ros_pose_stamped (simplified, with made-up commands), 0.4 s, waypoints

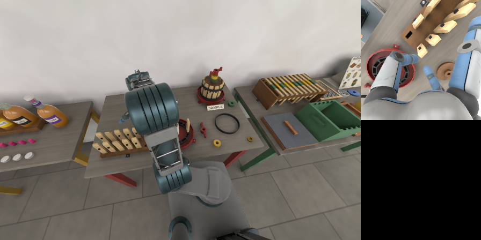R 449 270 188, 0 12 -99, 100 -3 0, 24, tips 0 -21 157, 124 0 138, 0 22 158, -124 0 138. Base. Head -12 54. Camera 12 148 761, 58 -12 -81, -21 -98 0
pose: {position: {x: 0.4490, y: 0.2696, z: 0.1881}, orientation: {x: -0.717, y: -0.695, z: -0.041, w: 0.043}}
gripper: {position: 0.0238}
thumb: {thumb_x: 0.0000, thumb_y: -0.0213, thumb_z: 0.1573}
index: {index_x: 0.1237, index_y: 0.0000, index_z: 0.1384}
middle: {middle_x: 0.0000, middle_y: 0.0215, middle_z: 0.1575}
ring: {ring_x: -0.1237, ring_y: 0.0000, ring_z: 0.1382}
base: {forward: 0.0000, left: 0.0000, turn_left: 0.000}
head: {pan: -0.209, tilt: 0.942}

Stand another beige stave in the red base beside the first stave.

pose: {position: {x: 0.4453, y: 0.2873, z: 0.1406}, orientation: {x: -0.716, y: -0.696, z: -0.044, w: 0.044}}
gripper: {position: 0.0148}
thumb: {thumb_x: 0.0000, thumb_y: -0.0163, thumb_z: 0.1573}
index: {index_x: 0.1236, index_y: 0.0000, index_z: 0.1383}
middle: {middle_x: 0.0000, middle_y: 0.0165, middle_z: 0.1575}
ring: {ring_x: -0.1229, ring_y: 0.0000, ring_z: 0.1389}
